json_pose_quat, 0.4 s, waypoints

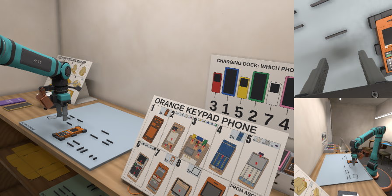R 509 191 65, 0 -1 -100, -17 -98 1, 54. Base. Camera -113 -776 496, 77 57 -28, 61 -79 5
{"arm": {"position": [0.509, 0.191, 0.065], "rotation": [0.003, 0.996, -0.087, 0.002], "gripper": 0.054}, "base": [0.000, 0.000, 0.000]}

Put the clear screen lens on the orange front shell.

{"arm": {"position": [0.536, 0.318, 0.055], "rotation": [0.000, 0.983, -0.182, 0.002]}}
